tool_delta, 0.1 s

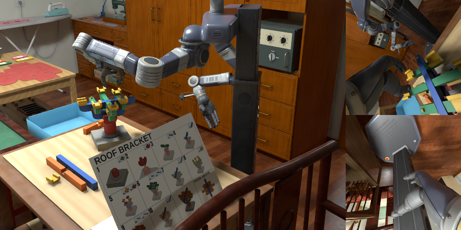R 161 843 1881, 13 13 -98, 38 91 17, 96, tips 15 -12 123, 21 106 124, 4 106 125, -13 107 122, -28 104 102. L -275 539 1602, -14 94 32, -88 3 -48, 45, tips 15 -17 124, 24 -77 125, 7 -77 126, -10 -40 66, -21 -39 60. Base. Camera 1606, -1 40 92, 100 3 0

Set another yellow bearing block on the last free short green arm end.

R500500500t500500500 L516533481492498480500t500500500i500500500m500500500r500500500l500500500 B500500500
